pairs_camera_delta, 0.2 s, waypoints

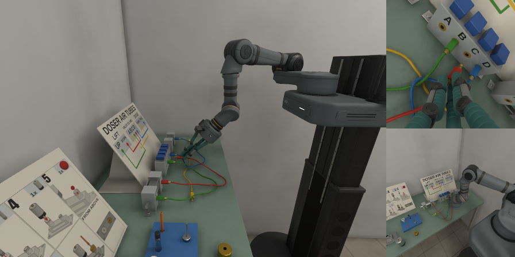R -40 127 889, -68 68 28, -74 -64 -21, 10. Base. Camera 477, 1 -94 -34

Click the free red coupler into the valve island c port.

position x=-12 y=+5 z=+2 rotation rx=-0.5 ry=-1.5 rz=-0.3 grip=-10 | base forward=-1 left=+0 turn_left=+0.0
